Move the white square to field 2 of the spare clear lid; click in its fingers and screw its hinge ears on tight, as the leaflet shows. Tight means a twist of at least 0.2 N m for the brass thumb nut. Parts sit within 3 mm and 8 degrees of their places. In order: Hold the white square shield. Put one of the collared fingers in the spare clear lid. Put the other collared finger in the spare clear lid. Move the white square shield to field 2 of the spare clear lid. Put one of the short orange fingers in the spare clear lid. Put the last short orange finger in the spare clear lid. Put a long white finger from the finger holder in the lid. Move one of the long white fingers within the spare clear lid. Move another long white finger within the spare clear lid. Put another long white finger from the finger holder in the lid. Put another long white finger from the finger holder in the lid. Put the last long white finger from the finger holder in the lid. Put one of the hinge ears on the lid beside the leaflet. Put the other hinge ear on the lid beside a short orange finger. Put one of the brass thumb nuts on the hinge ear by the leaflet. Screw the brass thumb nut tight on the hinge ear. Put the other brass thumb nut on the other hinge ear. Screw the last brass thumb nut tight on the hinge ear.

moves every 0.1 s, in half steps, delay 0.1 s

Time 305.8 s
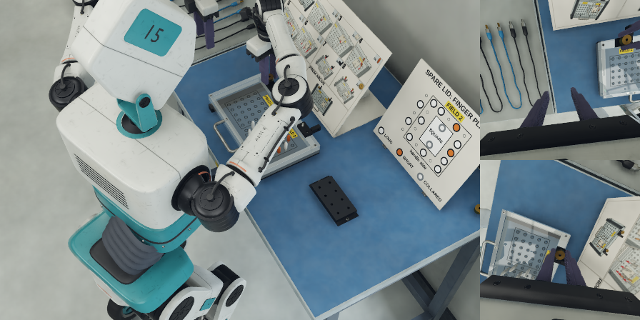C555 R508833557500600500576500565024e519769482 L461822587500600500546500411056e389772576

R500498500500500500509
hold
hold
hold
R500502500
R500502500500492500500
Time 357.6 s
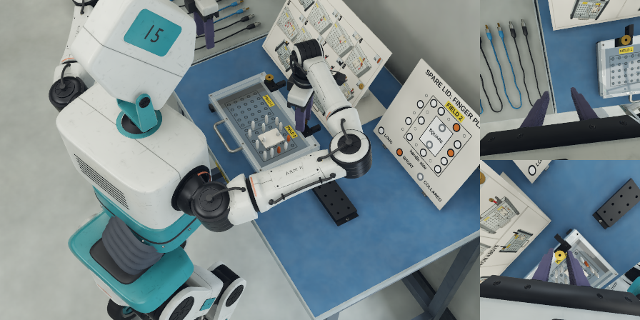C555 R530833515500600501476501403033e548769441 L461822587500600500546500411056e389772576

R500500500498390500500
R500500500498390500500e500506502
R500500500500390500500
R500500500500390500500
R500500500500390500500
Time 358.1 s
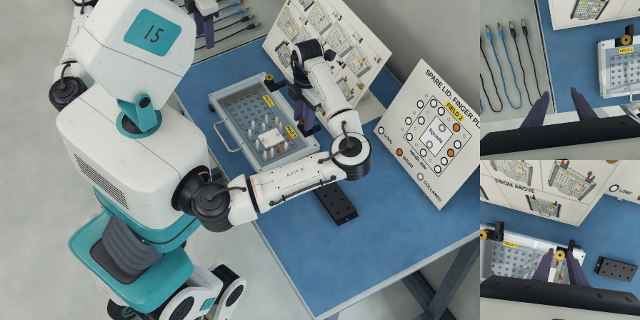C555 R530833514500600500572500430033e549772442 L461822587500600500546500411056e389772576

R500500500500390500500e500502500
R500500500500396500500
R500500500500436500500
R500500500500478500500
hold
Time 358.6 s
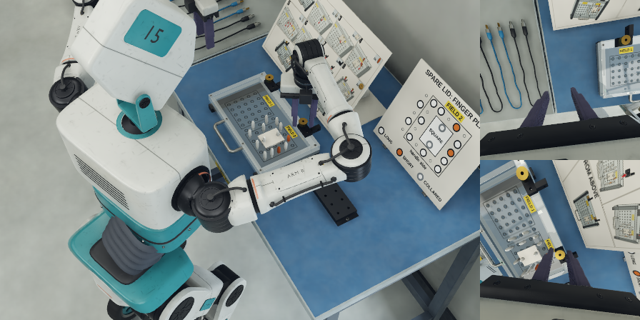C555 R530833514499600500600501494033e549773442 L461822587500600500546500411056e389772576

R500500500500500498467
hold
R500500500500500500500
hold
R500500500500508500500
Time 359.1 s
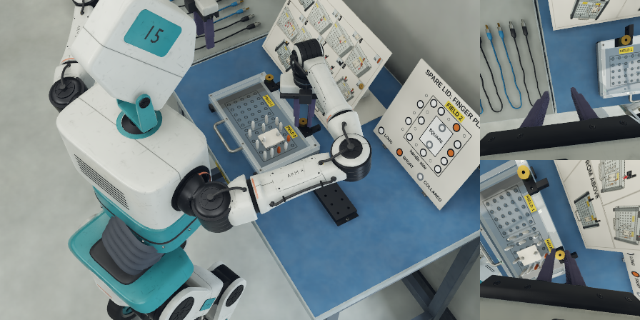C555 R530833514500600500600500494022e549772442 L461822587500600500546500411056e389772576

R500500500500546500500
R500500500500588500500
R500500500500608500500
R500500500502610500500e499488496
R500500500502610500500
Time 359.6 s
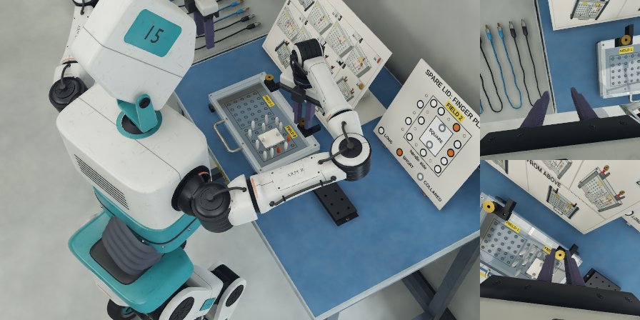C555 R530833514500600500560500420022e549771442 L461822587500600500546500411056e389772576

R500500500500610500500
R502500500500610500500
R502500500500612500500e499488496
R502500500500612500500
R502500500500610500500
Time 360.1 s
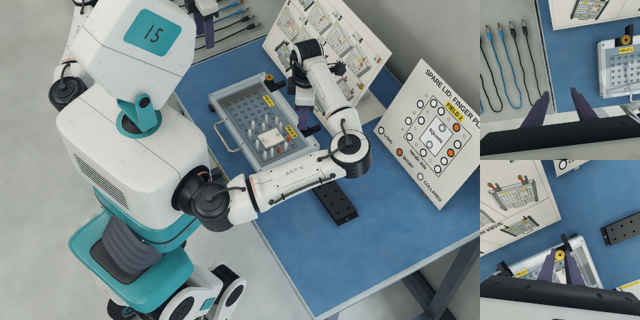C555 R530833515500600500471500404022e548768442 L461822587500600500546500411056e389772576

R501500498500610500500
R501500498500612500500e497486497
R501500498500612500500
R501500498500610500500
R500500498500610500500
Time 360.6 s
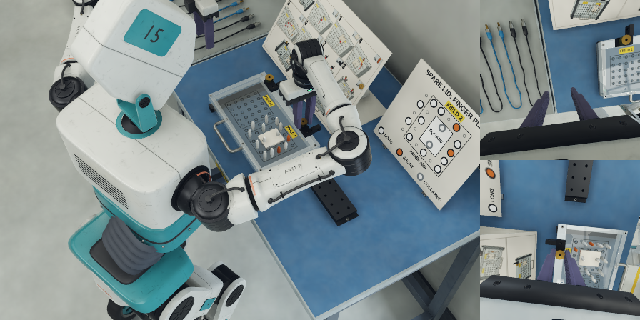C555 R530833515500600500401500488022e548766442 L461822587500600500546500411056e389772576

R500500498500610500500
R500500498500610500500e496482499
R500500498500610498500
R500500498500610498500
R500500498500610500500
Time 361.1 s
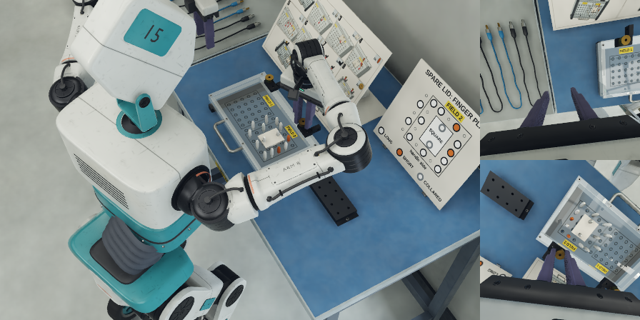C555 R530833515500600500440500580022e547762441 L461822587500600500546500411056e389772576

R500500498500610500500
R500500498500612500500e494482499
R500500498500612500500
R500500498500610500500
R500500498500610500500
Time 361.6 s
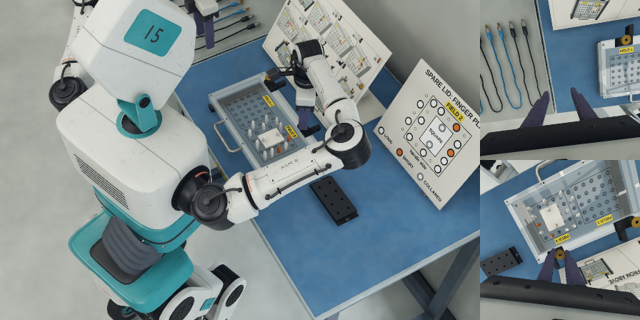C555 R530833515500600500539500592022e546759441 L461822587500600500546500411056e389772576

R500500498500602500500
R500498500500564500500
hold
R500498500500504500500
hold
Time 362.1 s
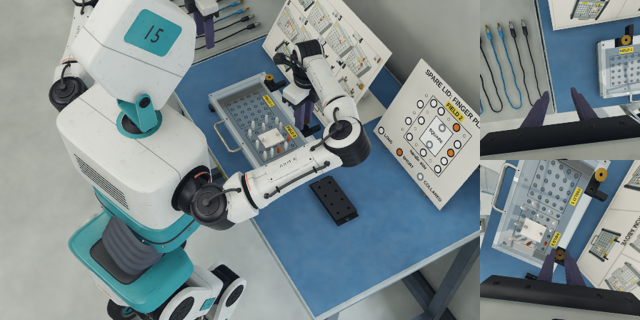C555 R530833514500600500571500570022e545757441 L461822587500600500546500411056e389772576

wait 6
R500496500500500500514
R500496500500500500511
hold
hold
R500500498
hold
R500502500500474500500e499498502
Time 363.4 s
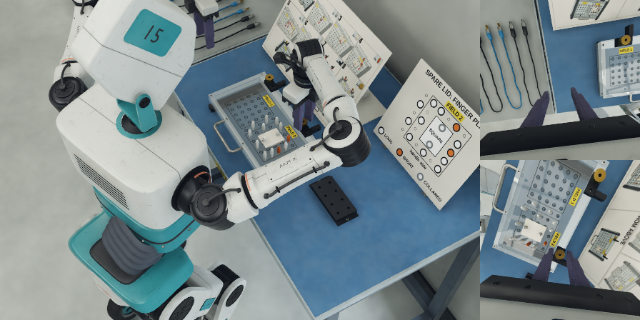C555 R530833514500600500571500570033e545757441 L461822587500600500546500411056e389772576

R500500500500430500500
R500500500500400500500
R500502500500392500500
R500502500500390500500
R500500500500390500500
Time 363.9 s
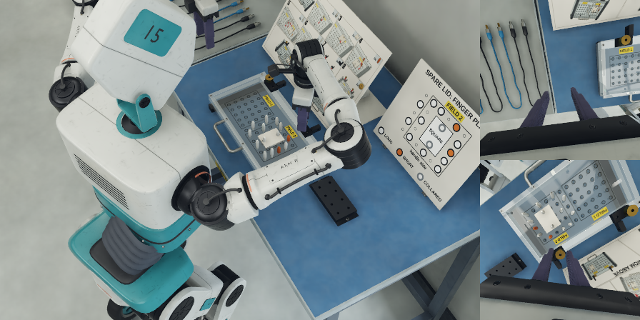C555 R530833514500600500503500600033e546760441 L461822587500600500546500411056e389772576

R500500500500390500500e502508501
R500500500500390500500
R500500500500388500500
R500500500500388500500
R500500500500390500500
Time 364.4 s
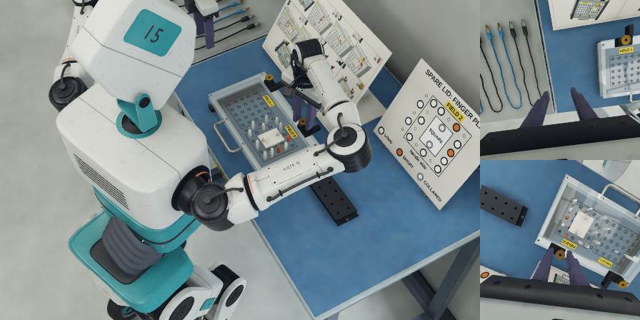C555 R530833514500600500410500543033e547764441 L461822587500600500546500411056e389772576

R500500500500390500500
R500500500500390500500e502506500
R500500500500390500500
R500500500500390500500
R500500500500390500500
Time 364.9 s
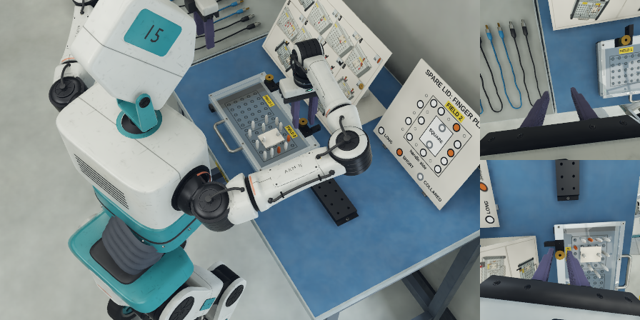C555 R530833514500600500412500453033e548767442 L461822587500600500546500411056e389772576

R500500500500390500500
R500500500500390500500e501504498
R500500500500390500500
R500500500500390500500
R500500500500388500500
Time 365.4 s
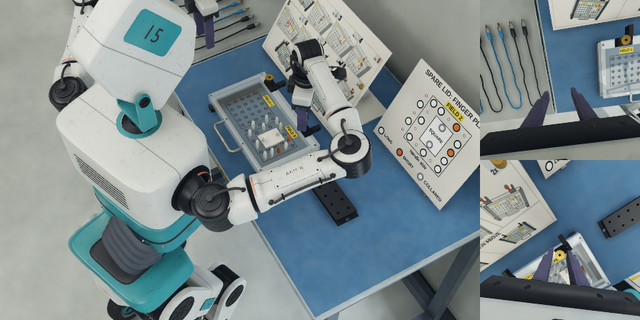C555 R530833514500600500507500400033e549769441 L461822587500600500546500411056e389772576

R500500500500388500500
R500500500500390500500
R500500500500390498500e500506502
R500500500500390498500
R500500500500390500500
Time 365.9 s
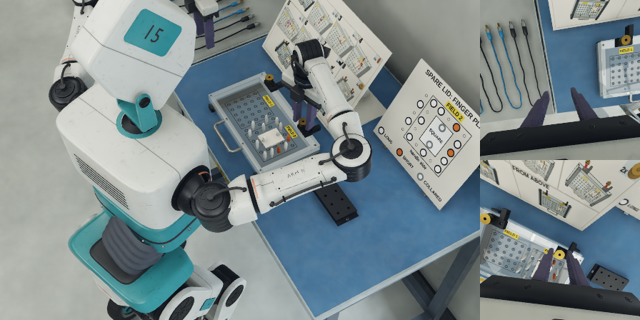C555 R530833514500600501585500447033e549772442 L461822587500600500546500411056e389772576

R500500500498414500500
R500502500500458500500
R500500500500490500500
hold
R500500500500502500467
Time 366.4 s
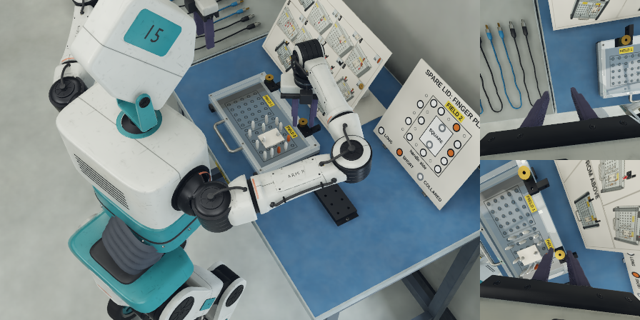C555 R530833514499600500600501494033e549773442 L461822587500600500546500411056e389772576

hold
hold
hold
hold
hold
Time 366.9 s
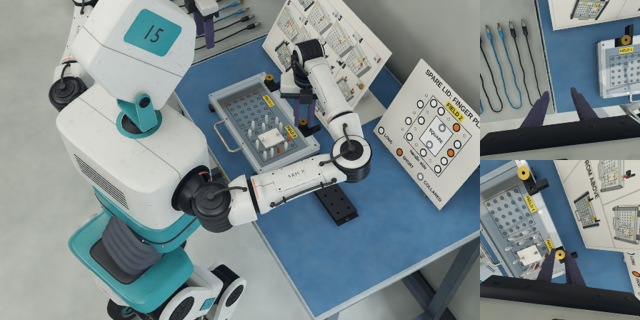C555 R530833514499600500600501493022e549774442 L461822587500600500546500411056e389772576

R500500500500524498500e498490500
R500500500500568498500
R500500500500600500500
R500500500500610500500
R502500500500610500500e499488496
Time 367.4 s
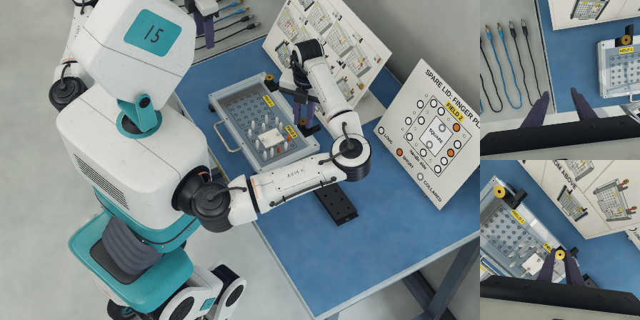C555 R530833514500600500582500442022e549772442 L461822587500600500546500411056e389772576

R502500500500610500500
R502500500500612500500
R502500500500612500500
R502500500500610500500
R502498500500610500500e498486499
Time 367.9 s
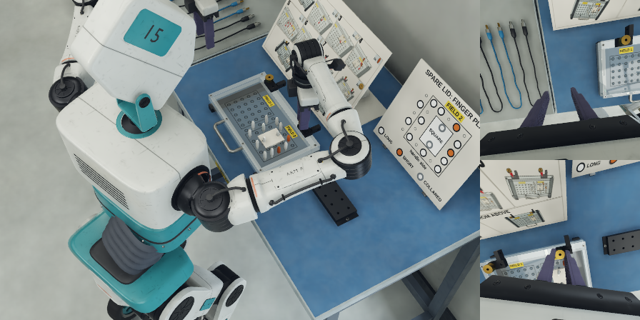C555 R530833515500600500491500400022e549770442 L461822587500600500546500411056e389772576

R501498498500612500500
R501498498500612500500
R501498498500610500500
R501498498500610500500e496484499
R501498498500610500500
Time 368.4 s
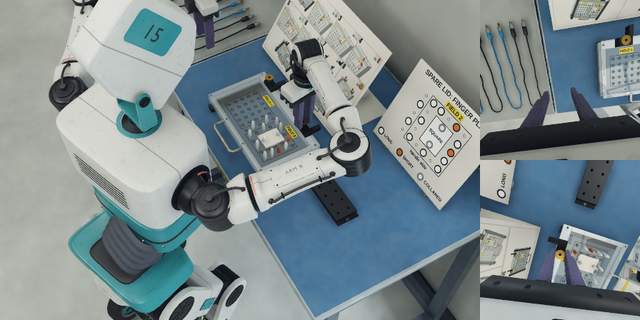C555 R530833515500600500405500467022e548766442 L461822587500600500546500411056e389772576

R501498498500610500500
R501498498500612500500
R500498498500612500500
R500498498500610500500e496482499
R500498498500610500500
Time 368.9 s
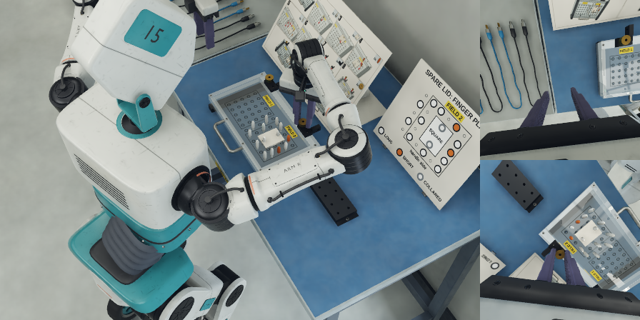C555 R530833515500600500418500557022e547763441 L461822587500600500546500411056e389772576

R500498498500610500500
R500498498500610500500
R500498498500610500500
R500498498500612500500e492480502
R500498498500612500500
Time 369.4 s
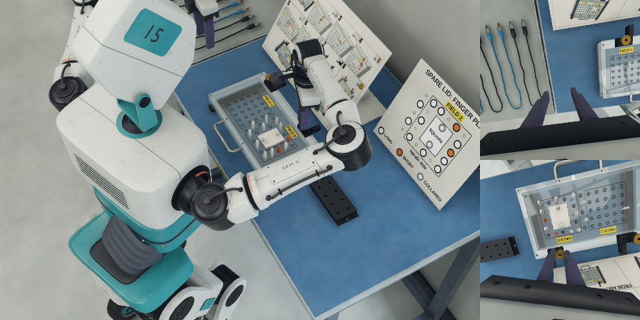C555 R530833515500600500519500598022e546759441 L461822587500600500546500411056e389772576

R500498498500610500500
R500498498500584500500
R500498500500542500500
hold
hold
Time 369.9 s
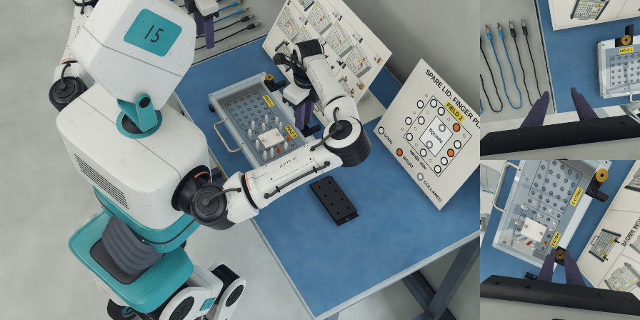C555 R530833514500600500571500570022e545757441 L461822587500600500546500411056e389772576

R500498500500500500515
R500498500500500500511
hold
hold
R500500500500492500500
R500500500500452500500
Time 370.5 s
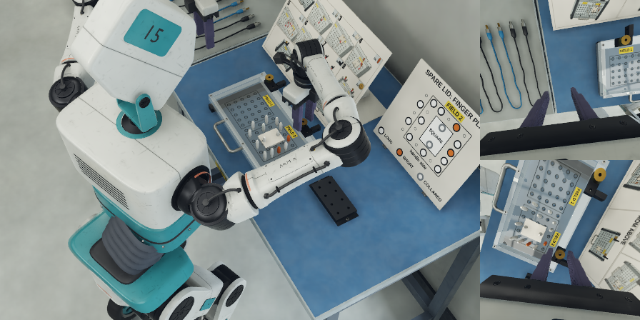C555 R530833514500600500570500572033e545757441 L461822587500600500546500411056e389772576

R500500498500412500500
R500500498500394500500e504512501
R500500500500390500500
R500500502500388500500
R500502500500390500500
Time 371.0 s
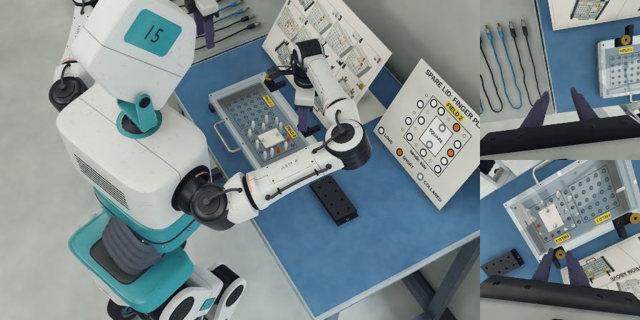C555 R530833514500600500493500600033e546761441 L461822587500600500546500411056e389772576

R500500500500390500500
R500500500500390500500e502508501
R500500500500390500500
R500500500500388500500
R500502500500388500500
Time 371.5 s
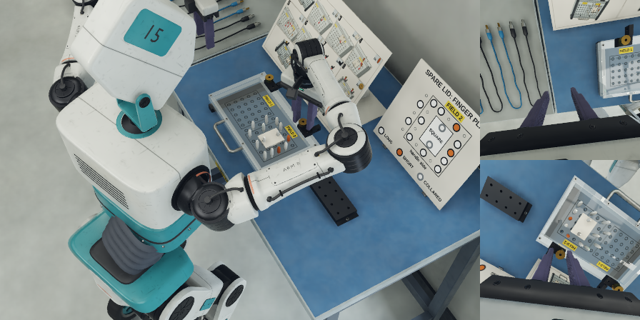C555 R530833514500600500406500534033e547764441 L461822587500600500546500411056e389772576

R500500500500390500500
R500500500500390500500e502508500
R500500500500390500500
R500500500500390500500
R500500500500390500500
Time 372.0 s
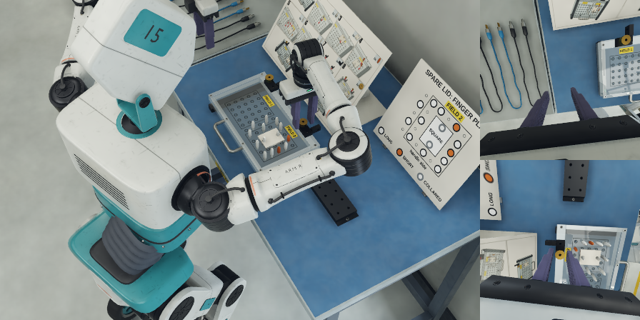C555 R530833514500600500417500444033e548768442 L461822587500600500546500411056e389772576

R500500500500390500500e502508500
R500500500500390500500
R500500500500390500500
R500500500500390500500
R500500500500390500500e500504502
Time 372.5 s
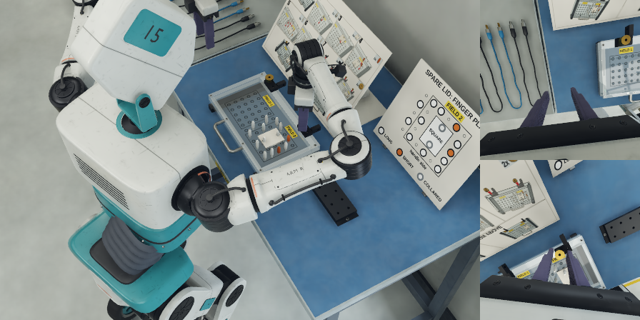C555 R530833514500600501507501400033e549771441 L461822587500600500546500411056e389772576

R500502500498390500500
R500500500500388500500
R500500500500388500500
R500500500500390498500
R498500500500398498500e499502504
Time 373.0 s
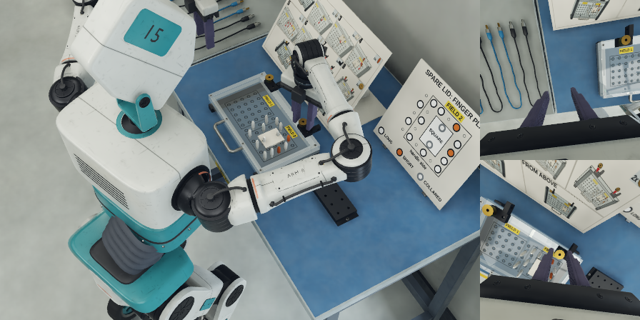C555 R530833514500600500594500466033e549773442 L461822587500600500546500411056e389772576

R500500500500436500500
R500500500500478500500
R500500500
R500500500500500500467
hold
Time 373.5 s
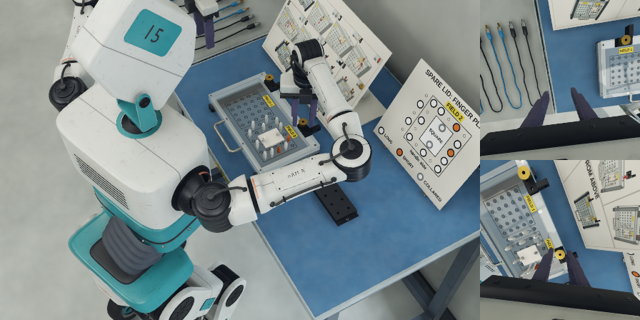C555 R530833514500600500600500494033e549773442 L461822587500600500546500411056e389772576

hold
hold
hold
hold
R500500500500508500500
R500500500500544500500
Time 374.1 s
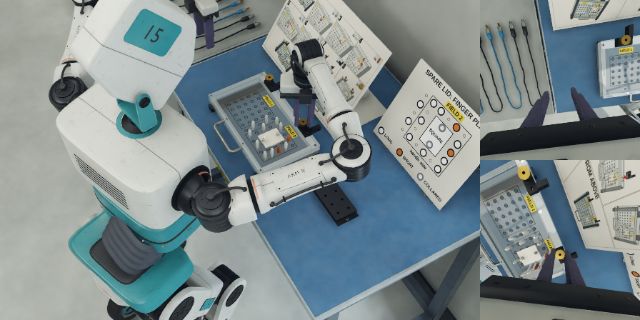C555 R530833514500600500600500492022e549773442 L461822587500600500546500411056e389772576

R500500500500582500500
R500500500500600500500
R500500500500604500500e498490500
R502500500500604500500
R502500500500604500500
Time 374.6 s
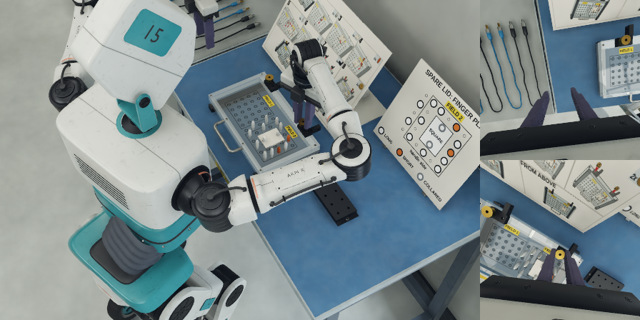C555 R530833514500600500564500423022e549771442 L461822587500600500546500411056e389772576

R502500500500606500500e498486499
R502500500500606500500
R502500500500604500500
R502500500500604500500
R501500498500604500500
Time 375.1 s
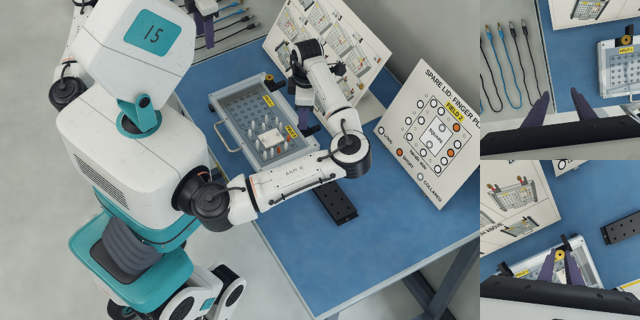C555 R530833515500600500471500404022e548769442 L461822587500600500546500411056e389772576

R501500498500604500500
R501500498500604500500e498486499
R501500498500604500500
R501498498500604500500
R501498498500606500500
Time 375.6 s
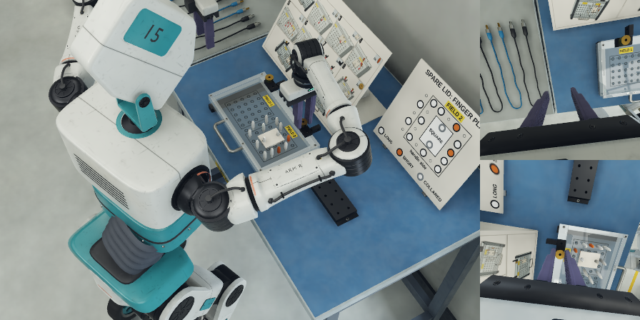C555 R530833515500600500404500471022e548766441 L461822587500600500546500411056e389772576

R501498498500606500500
R500498498500604500500e496484499
R500498498500604500500
R500498498500606500500
R500498498500608500500
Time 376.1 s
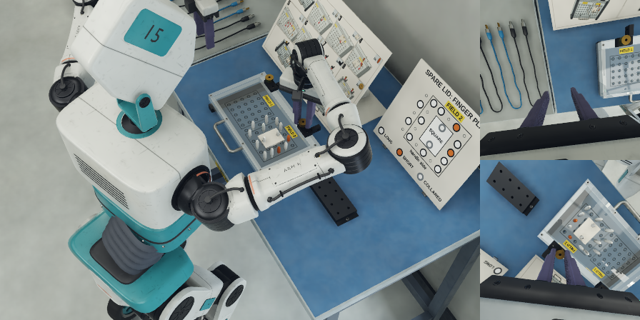C555 R530833515500600500422500563023e547763441 L461822587500600500546500411056e389772576

R502498500500608500500e494482501
R502500500500608500500
R501500498498600500500
R500500498498562500500
R502500500500524498500
